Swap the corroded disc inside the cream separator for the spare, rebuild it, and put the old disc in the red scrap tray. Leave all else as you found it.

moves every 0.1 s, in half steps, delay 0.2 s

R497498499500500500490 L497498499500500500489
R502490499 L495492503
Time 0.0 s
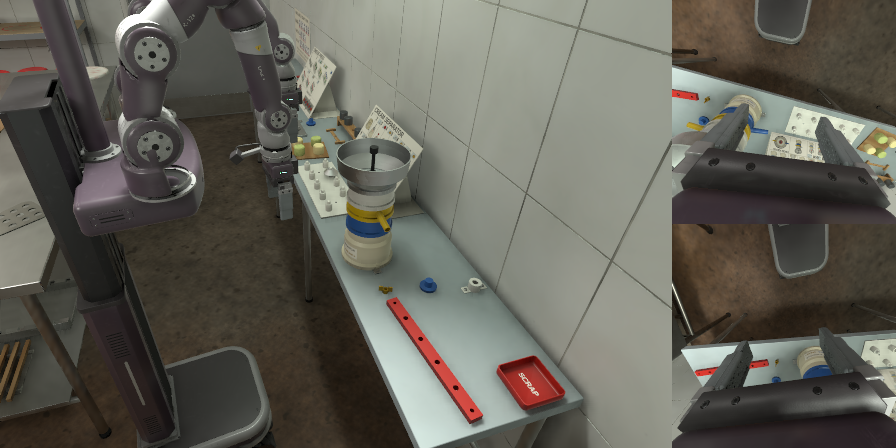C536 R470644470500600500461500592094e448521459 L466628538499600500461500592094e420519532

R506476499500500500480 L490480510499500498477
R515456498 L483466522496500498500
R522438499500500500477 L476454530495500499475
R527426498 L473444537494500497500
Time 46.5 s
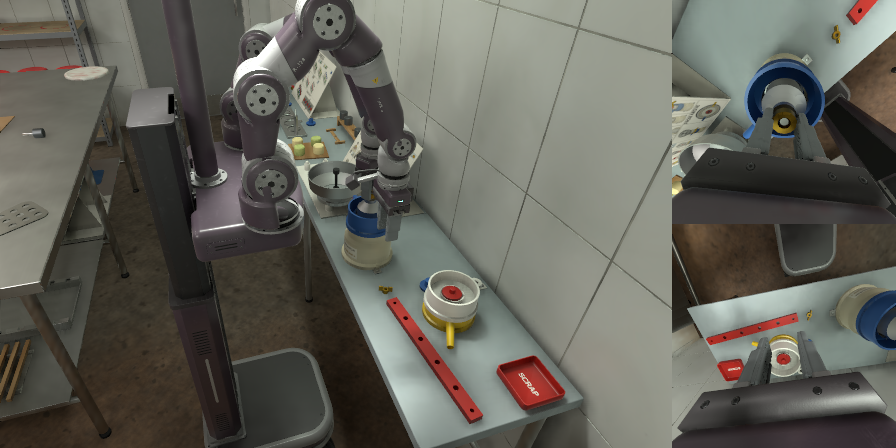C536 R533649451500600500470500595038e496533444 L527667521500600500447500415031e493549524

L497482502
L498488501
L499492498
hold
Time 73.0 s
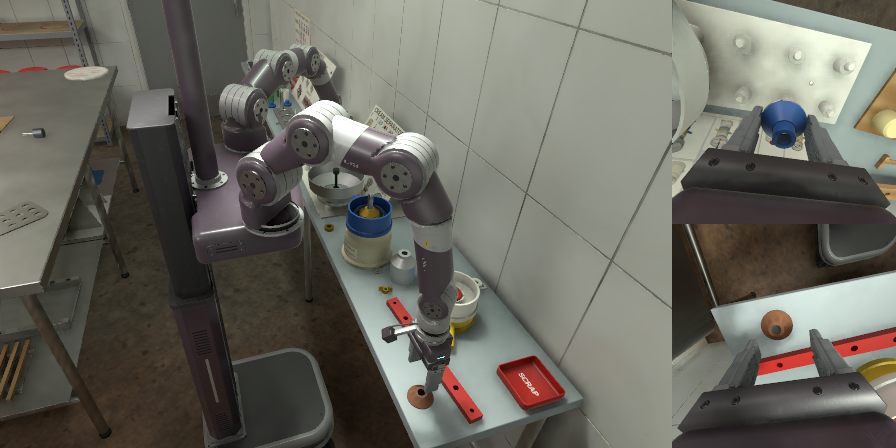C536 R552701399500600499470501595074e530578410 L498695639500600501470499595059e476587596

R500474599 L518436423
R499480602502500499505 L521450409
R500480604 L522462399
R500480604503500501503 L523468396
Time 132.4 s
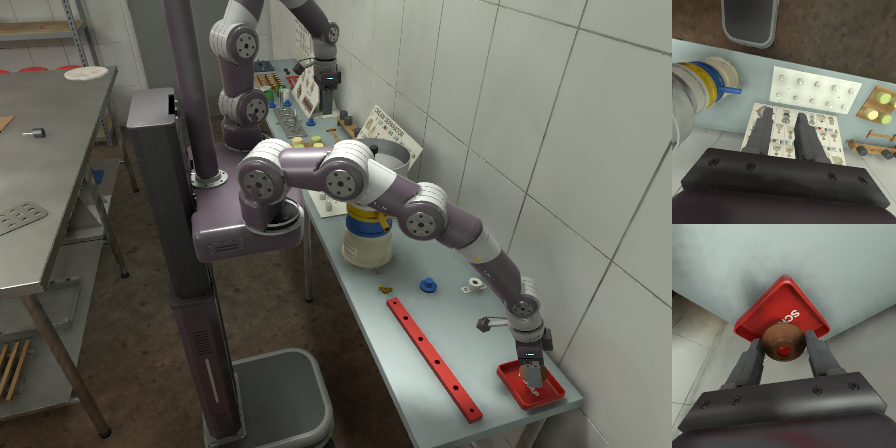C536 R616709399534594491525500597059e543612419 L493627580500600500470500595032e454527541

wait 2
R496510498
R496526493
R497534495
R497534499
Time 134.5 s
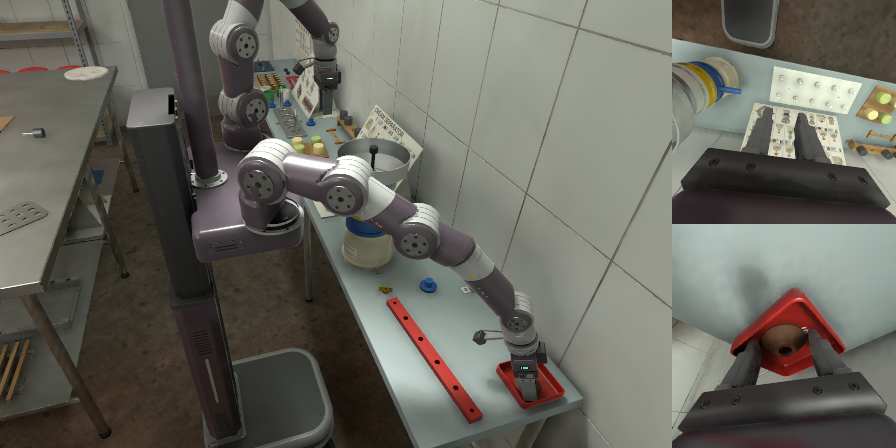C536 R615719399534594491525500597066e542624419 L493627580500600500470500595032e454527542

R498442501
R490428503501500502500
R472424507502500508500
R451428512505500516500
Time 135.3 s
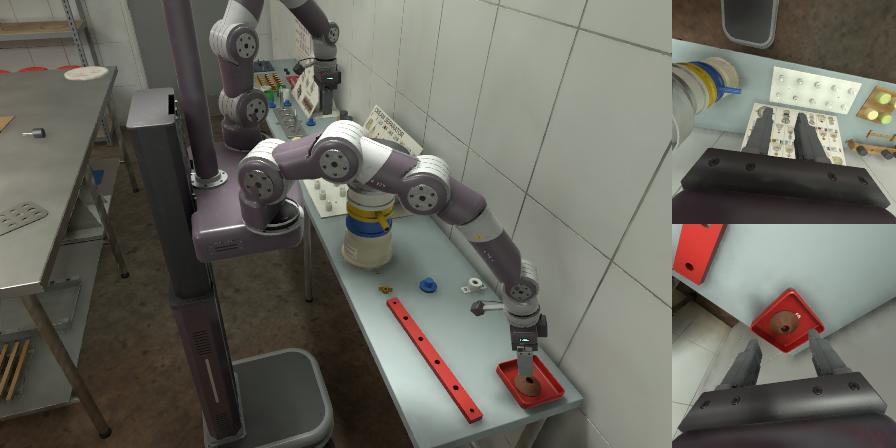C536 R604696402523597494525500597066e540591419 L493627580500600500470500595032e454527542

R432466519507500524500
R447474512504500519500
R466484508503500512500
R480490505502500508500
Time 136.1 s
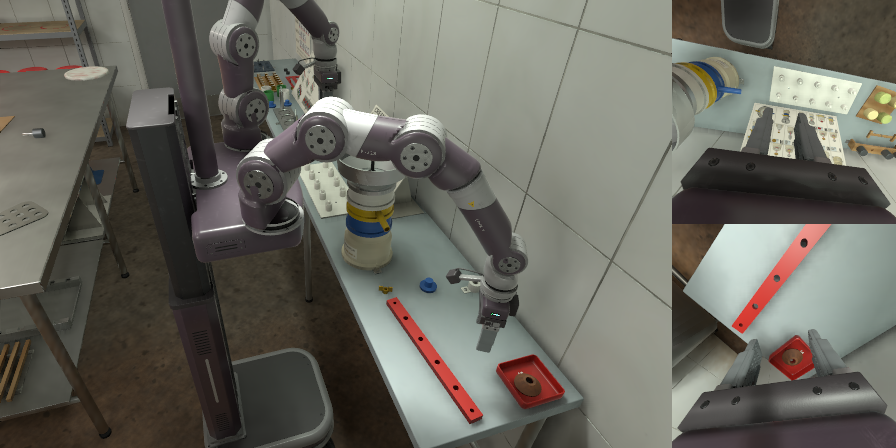C536 R584687407501600500525500597066e537579421 L493627580500600500470500595032e454527542

hold
hold
hold
hold
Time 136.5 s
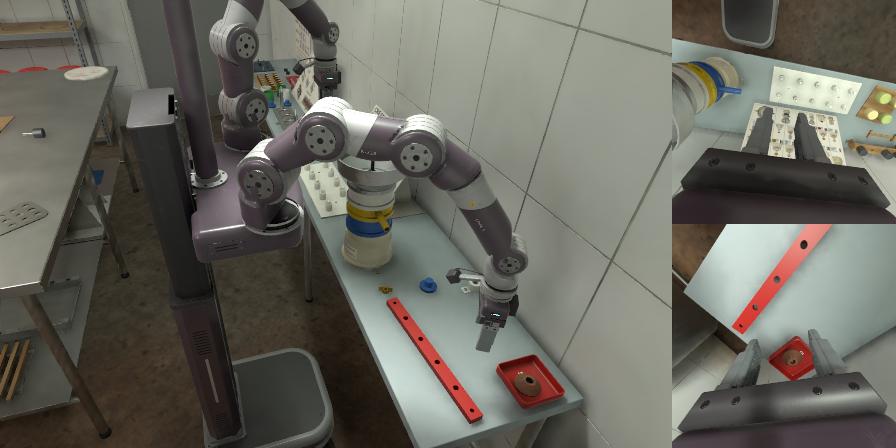C536 R584687407500600500525500597066e537579420 L493627580500600500470500595032e454527542

hold
hold
hold
hold
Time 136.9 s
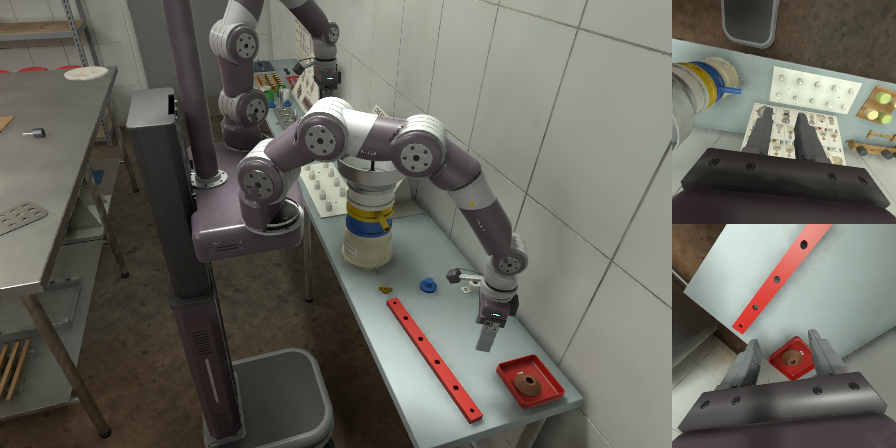C536 R584687407500600500525500597066e537579420 L493627580500600500470500595032e454527542

done
